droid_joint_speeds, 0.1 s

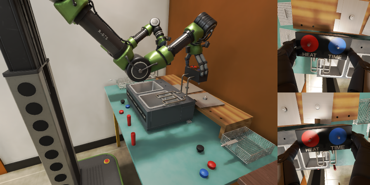R joints 3 34 89 42 -109 102, 676 -180 1087, 19 -1 -98, 0 -100 1, 114, tips 0 -64 145, 12 66 147, -12 66 147. L joints 4 35 87 43 -108 102, 683 187 1085, 18 1 -98, 1 -100 0, 113, tips 0 64 145, 12 -67 146, -12 -67 147. Torso joints 702. Base. Camera 136 -801 1321, 30 85 -43, 94 -34 -3

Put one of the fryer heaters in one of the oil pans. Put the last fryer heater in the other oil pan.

[-0.35, -0.26, 0.12, -0.15, 0.30, 0.13, 0.22, 0.000, 0.000, 0.000, 0.000, 0.000, 0.000, 0.000, 0.000, 0.000, -0.32, -0.33, 0.25, -0.13, 0.24, 0.16, 0.22, 0.000, 0.000, 0.000, 0.000, 0.000, 0.000, 0.000, 0.000, 0.000, 0.000, 0.000, 0.000, 0.00]
